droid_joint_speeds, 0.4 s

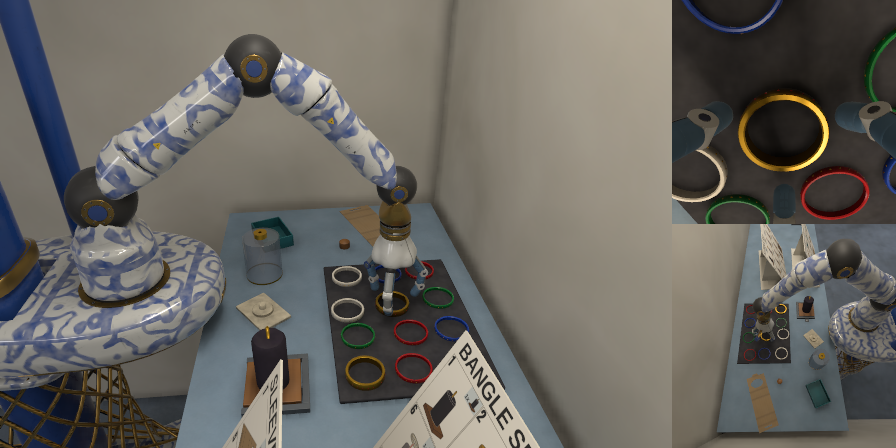R joints -11 48 -9 92 10 40 47, 573 35 39, 1 0 -100, 64 -77 1, 80, tips 0 -48 147, 41 24 146, -41 24 147. Torso joints 532. Base. Camera 395 -754 673, 7 86 -50, 100 -9 -2

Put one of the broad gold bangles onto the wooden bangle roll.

[0.01, 0.08, 0.01, -0.01, 0.01, -0.07, -0.01, 0.44, 0.000, 0.000, 0.000, 0.000, 0.000, 0.000, 0.000, 0.000, 0.000, 0.000, 0.000, 0.000, 0.000]
